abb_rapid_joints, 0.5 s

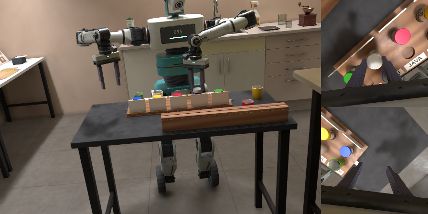R joints 117 76 -106 107 99 -98 3, 401 -399 183, 0 0 -100, 47 -88 0, 74. L joints 103 23 -105 110 98 -77 48, 384 53 99, 0 0 -100, -60 -80 0, 47. Torso joints 357. Base. Camera 1979 -220 642, -93 4 -36, 8 99 -10
T_ROB_R: MoveAbsJ [116.6,75.8,-105.8,107.5,99.1,-97.5,3.4], vmax, fine, tool0;
T_ROB_R: g_MoveTo 74.2;
T_ROB_L: MoveAbsJ [103.3,22.6,-105.0,109.8,98.5,-76.8,47.7], vmax, fine, tool0;
T_ROB_L: g_MoveTo 46.9;
Set_torso [357.2];
Set_base [0.0,0.0,0.0];

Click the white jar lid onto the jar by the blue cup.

T_ROB_L: MoveAbsJ [102.5,22.7,-105.5,109.8,97.5,-76.2,47.6], vmax, fine, tool0;
T_ROB_L: g_MoveTo 36.0;
Set_base [0.0,-0.1,0.0];
